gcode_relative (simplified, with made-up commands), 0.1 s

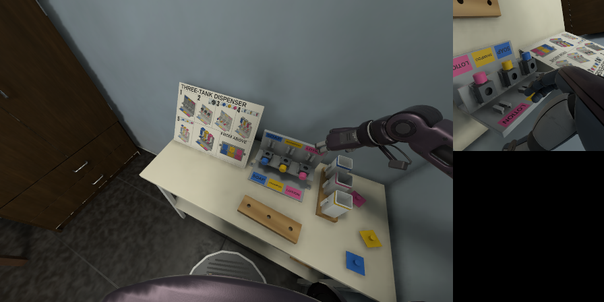R 480 -295 263, 41 -30 -86, 11 95 -28, 63, tips 12 1 105, 20 77 105, 5 77 105, -8 34 55, -18 33 50. Base. Head 7 52. Camera 125 6 669, 61 7 -79, 12 -99 0

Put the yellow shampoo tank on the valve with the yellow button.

G91 G1 X-5.6 Y-4.4 Z-5.1 A2.2 B3.0 C-1.1 S62.9
